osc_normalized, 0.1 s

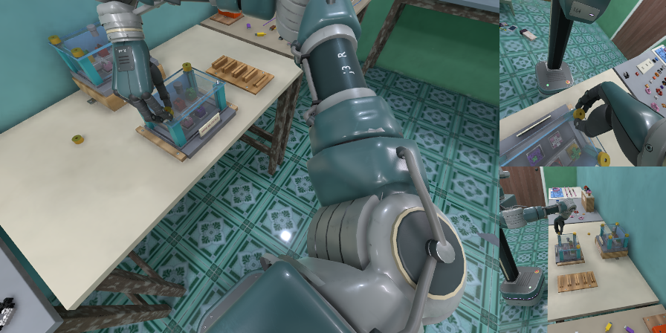R 500 -141 134, 0 -20 -98, -71 69 -14, 16, tips 15 29 124, 25 60 126, 6 61 125, -10 43 56, -22 42 51. Base. Head -41 57. Camera 107 -49 455, 41 -36 -84, -65 -76 0

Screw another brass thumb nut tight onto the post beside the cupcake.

[-0.012, 0.011, -0.011, 0.000, 0.000, 0.000, 0.97, 0.000, 0.000, 0.000, 0.000, 0.000, 0.000, 0.000, 0.000, 0.000, 0.000, 0.000, 0.000, 0.000, 0.000, 0.000, 0.000, 0.000, 0.000, 0.000, 0.000]
